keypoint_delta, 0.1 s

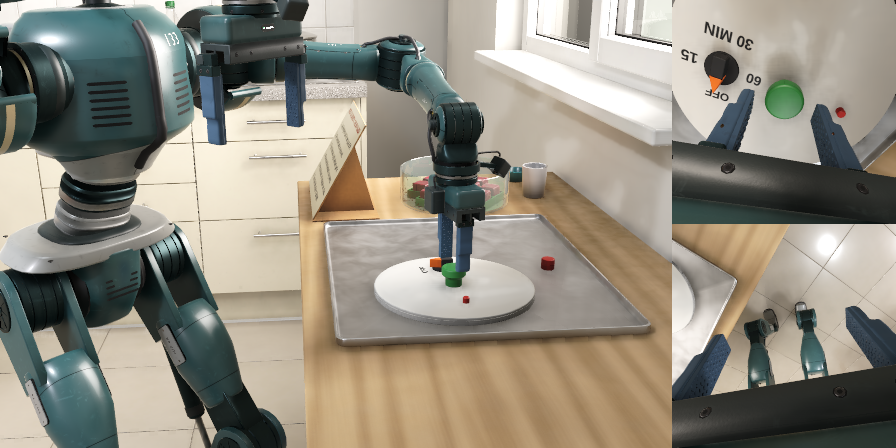R -92 165 866, 0 100 0, -66 0 -75, 110. L 173 429 1130, 0 100 0, 27 0 -96, 55. Base. Camera 492, -1 31 95, 100 2 0

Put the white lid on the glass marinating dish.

R500500500 L499525500501500498501500498 B500500500
